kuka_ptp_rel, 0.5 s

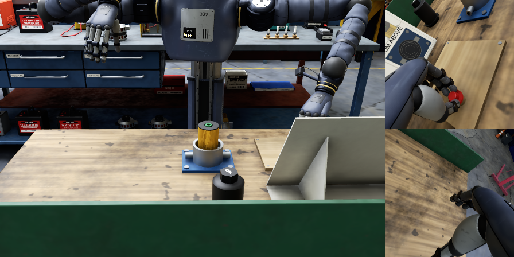R joints 91 54 -66 127 -110 97 -113, 473 -189 289, 0 0 -100, 100 0 0, 96, tips 15 -12 123, 21 106 124, 4 106 125, -13 107 122, -28 104 102. L joints 54 101 -85 120 90 -20 -13, 394 404 48, 6 -3 -100, -89 46 -7, 13, tips 15 -32 124, 21 -60 126, 4 -61 127, -13 -52 122, -27 -54 109. Torso joints 724. Camera 1455 265 551, -88 -18 -43, -21 98 1

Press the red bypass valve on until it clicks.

R: PTP_REL {A1 -0.05, A2 -0.17, A3 -0.10, A4 -0.27, A5 -0.11, A6 -0.05, A7 -0.11}
L: PTP_REL {A1 3.45, A2 -4.18, A3 9.79, A4 5.85, A5 -10.57, A6 -12.85, A7 18.78}
L: GRIP(0.1)
L: SET_middle({middle_x 0.5, middle_y 1.2, middle_z -0.2})
